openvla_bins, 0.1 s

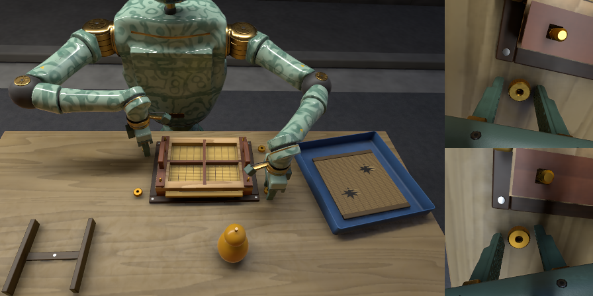R -267 0 1015, -5 65 76, 38 71 -59, 40. L 147 134 930, -7 65 76, -4 -76 65, 40. Base. Camera 800, 5 -65 -76

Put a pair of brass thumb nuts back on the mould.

128 128 128 128 128 128 28 128 128 128 128 128 128 28 128 128 128
